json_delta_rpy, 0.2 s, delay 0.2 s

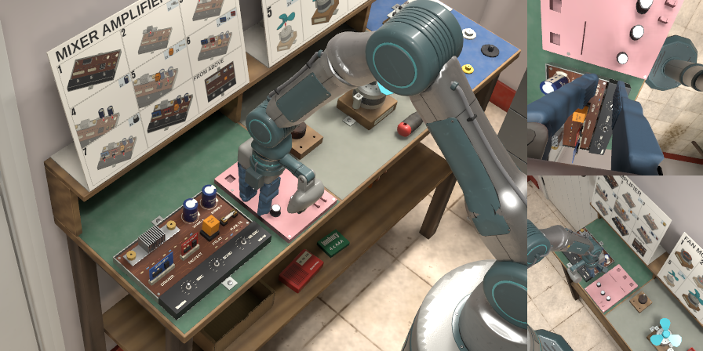R 543 10 64, 0 0 -100, -100 6 0, 28. Base. Camera -42 876 1429, 36 -52 -77, -76 -64 8

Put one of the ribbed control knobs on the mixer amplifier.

{"arm": {"position": {"x": -2.9, "y": -9.2, "z": -9.1}}}
